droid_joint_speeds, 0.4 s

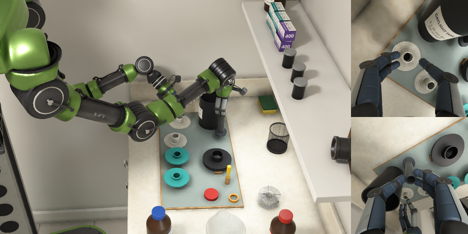R joints -17 43 63 23 -72 144, 724 14 159, 0 0 -100, -62 -78 0, 14, tips 0 -15 144, 12 16 147, -12 16 146. L joints 2 3 104 43 -72 100, 594 162 76, 41 -5 -91, 32 -93 19, 39, tips 0 29 146, 12 -28 146, -12 -28 146. Torso joints 685. Base. Camera 104 -1242 1304, 25 72 -65, 95 -32 1

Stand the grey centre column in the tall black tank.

[-0.05, 0.27, 0.21, -0.06, -0.43, 0.23, 1.00, 0.000, 0.000, 0.000, 0.000, 0.000, 0.000, 0.000, 0.000, 0.000, 0.00, 0.00, 0.00, 0.00, 0.00, 0.00, 0.68, 0.000, 0.000, 0.000, 0.000, 0.000, 0.000, 0.000, 0.000, 0.000, 0.000, 0.000, 0.000, 0.000]
